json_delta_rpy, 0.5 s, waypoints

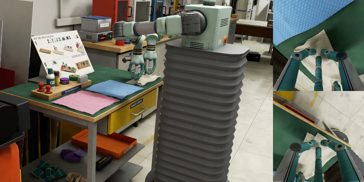R 442 -228 834, 0 0 -100, -100 0 0, 15, tips 0 -16 147, 13 8 147, -13 7 147. L 443 -45 834, 0 0 -100, 100 0 0, 15, tips 0 16 146, 13 -8 146, -13 -7 146. Base. Camera -467 1701 1382, 44 -85 -31, -88 -47 6

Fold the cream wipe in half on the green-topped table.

{"right": {"position": {"x": -0.6, "y": 0.6, "z": -16.6}, "grip": 0.11, "thumb": {"thumb_x": 0.0, "thumb_y": -0.3, "thumb_z": 0.1}, "index": {"index_x": -0.5, "index_y": -0.5, "index_z": 0.4}, "middle": {"middle_x": -0.4, "middle_y": 0.6, "middle_z": 0.4}}, "left": {"position": {"x": 0.3, "y": 0.0, "z": -16.3}, "grip": 0.11, "thumb": {"thumb_x": 0.0, "thumb_y": 0.1, "thumb_z": 0.0}, "index": {"index_x": -0.2, "index_y": 0.1, "index_z": -0.4}, "middle": {"middle_x": -0.4, "middle_y": 0.0, "middle_z": -0.1}}, "base": {"forward": 0.0, "left": -0.2, "turn_left": 0.0}}
